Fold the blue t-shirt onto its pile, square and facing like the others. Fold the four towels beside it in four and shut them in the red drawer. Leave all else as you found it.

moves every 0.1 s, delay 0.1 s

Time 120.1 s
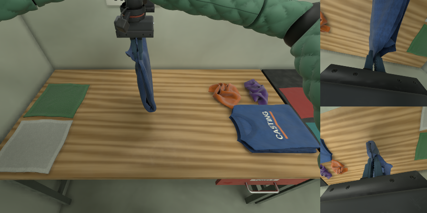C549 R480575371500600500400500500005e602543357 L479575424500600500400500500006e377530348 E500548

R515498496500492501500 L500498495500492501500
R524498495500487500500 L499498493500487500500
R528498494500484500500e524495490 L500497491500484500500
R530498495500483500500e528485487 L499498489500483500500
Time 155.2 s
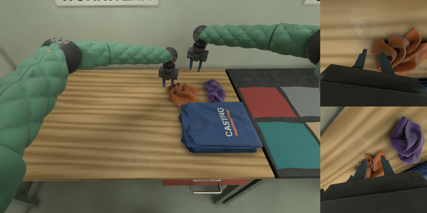C549 R552645451500600500592500461040e620552349 L511666436500600500596500473039e416568361 E500548

hold
L502510501499499496496
L504520503498498493500
L502521501498499494500
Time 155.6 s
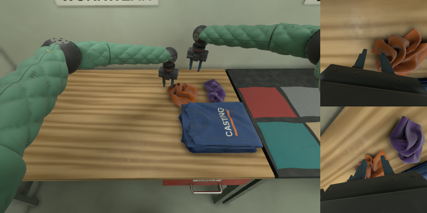C549 R552645451500600500592500461040e620552349 L511667437502600500596498473039e416569361 E500548

L501511501
L500506499
L500505498
hold
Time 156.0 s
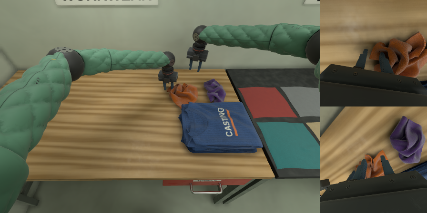C549 R552645451500600500592500461040e621552349 L513674437508600498596492474035e416575360 E500548

L499504499
hold
hold
L500504498500500500496
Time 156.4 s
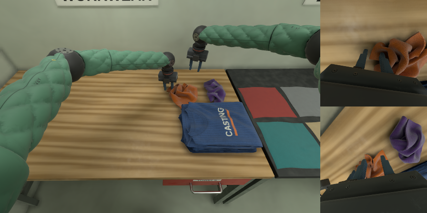C549 R552645451500600500592500461040e620553349 L513674438508600498596491474035e416576361 E500548

L501504498500500500490
L502504497500500500500
L501504498500499500495
L502504497499499499500e513508500
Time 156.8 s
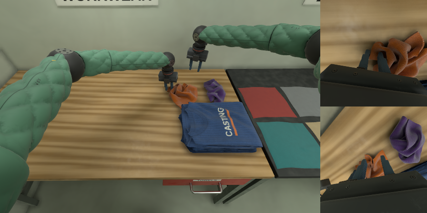C549 R552645451500600500592500461040e620553349 L513674438510600498596490474024e416576361 E500548

L501504497499500498495
L502504497499500497500
L502503497499500497495
L503503497499500496500
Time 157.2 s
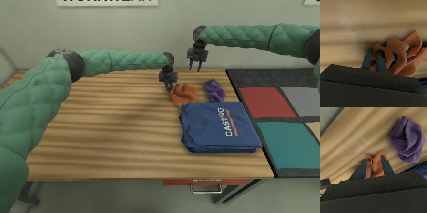C549 R552645451500600500592500461040e620553349 L514674437513599497596486475015e415577360 E500548

L502503497499500495497
L502503497498500494500
L501503497498500494500
hold
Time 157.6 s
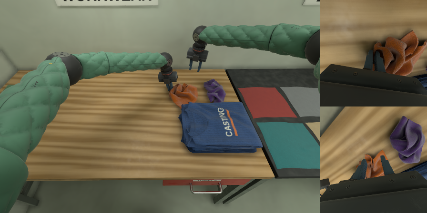C549 R552645451500600500592500461040e620553349 L515674437520598495595479475007e413579359 E500548

L502504497
hold
hold
hold
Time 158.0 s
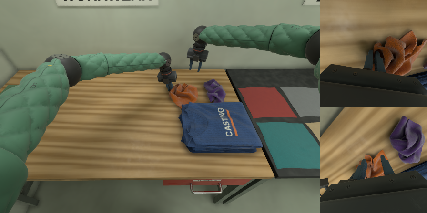C549 R552645451500600500592500461040e621553349 L516674437523597494594477475007e413580359 E500548

hold
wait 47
L499497497502500502500
L495491497504500505500
L488484498504500506500
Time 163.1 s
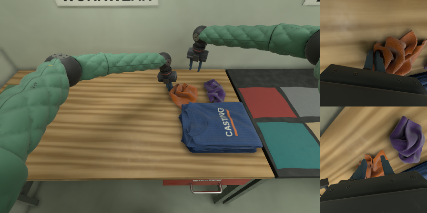C549 R552645451500600500592500461040e621553349 L516674437521598495594478475007e413580359 E500548

L483481498504500505500e498486503
L478484497
L476488495
L474492493500500499500
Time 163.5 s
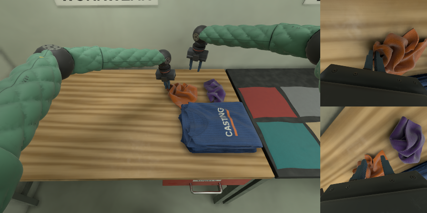C549 R551645451500600500592500461040e620552349 L509668436515599500596486474007e407572359 E500548

L473493493500500497500
L471495491500500495500
L470496489500500493500e472508490
L474497490500500493500
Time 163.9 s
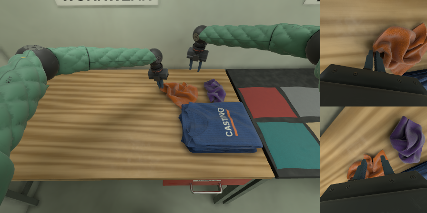C549 R552645451500600500592500461040e621552349 L499666433518598501595482474007e395572356 E500548

L481497493500500494500
L490499495
hold
hold
